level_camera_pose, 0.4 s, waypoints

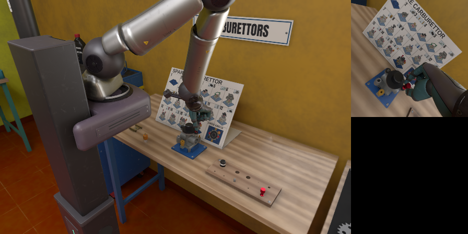R 77 524 861, 0 100 0, 43 0 90, 1, tips 8 35 124, 23 55 126, 7 45 69, -10 42 62, -22 41 56. Base. Camera 657, -1 48 87, 100 2 0
R519631465500600500543500590001t500500500i500500500m500500500r500500500l500500500 B500500500

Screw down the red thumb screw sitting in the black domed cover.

R519631465500600500543500590000t511510496i495491495
